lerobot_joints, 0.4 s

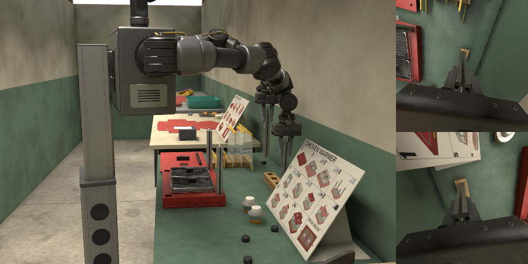R joints 91 -10 -127 47 -61 25 76, 626 -35 190, 0 0 -100, -98 21 0, 24. L joints 102 8 -123 59 -68 26 40, 655 180 292, 0 0 -100, 98 -21 0, 24. Torso joints 826. Base. Camera -159 -1307 566, 30 93 -20, 95 -31 0
{"right_j1.pos": 90.6, "right_j2.pos": -10.1, "right_j3.pos": -127.0, "right_j4.pos": 47.1, "right_j5.pos": -61.4, "right_j6.pos": 24.9, "right_j7.pos": 75.7, "right_grip.pos": 22, "left_j1.pos": 102.1, "left_j2.pos": 8.2, "left_j3.pos": -123.5, "left_j4.pos": 58.8, "left_j5.pos": -68.2, "left_j6.pos": 26.3, "left_j7.pos": 40.1, "left_grip.pos": 22, "t1.pos": 826.1, "forward.pos": 0.0, "left.pos": 0.0, "turn_left.pos": 0.0}

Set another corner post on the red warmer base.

{"right_j1.pos": 91.8, "right_j2.pos": -9.4, "right_j3.pos": -126.0, "right_j4.pos": 48.9, "right_j5.pos": -62.2, "right_j6.pos": 24.5, "right_j7.pos": 76.2, "right_grip.pos": 0, "left_j1.pos": 102.2, "left_j2.pos": 8.3, "left_j3.pos": -123.3, "left_j4.pos": 59.2, "left_j5.pos": -68.3, "left_j6.pos": 26.1, "left_j7.pos": 40.3, "left_grip.pos": 0, "t1.pos": 826.3, "forward.pos": 0.0, "left.pos": 0.0, "turn_left.pos": 0.0}
